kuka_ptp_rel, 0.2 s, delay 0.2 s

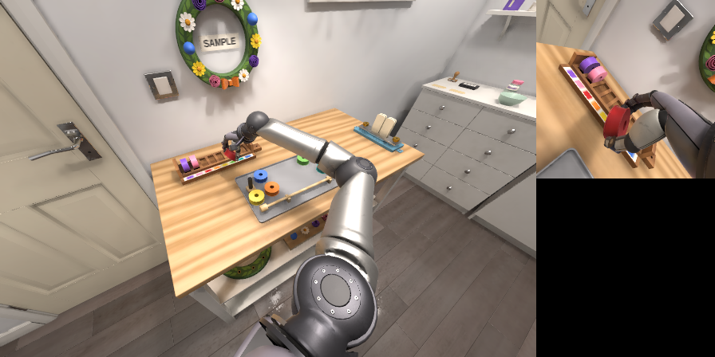R joints 85 82 104 93 -99 -54 21, 550 -392 104, 16 10 -98, 98 -12 15, 50, tips 12 8 105, 20 70 105, 5 70 105, -8 36 47. Torso joints 692. Base. Head -50 45. Camera 102 -65 517, 45 -54 -71, -77 -64 0

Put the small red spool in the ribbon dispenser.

PTP_REL {A1 -3.05, A2 -6.52, A3 3.71, A4 -8.82, A5 4.26, A6 2.00, A7 0.21}
GRIP(35.2)
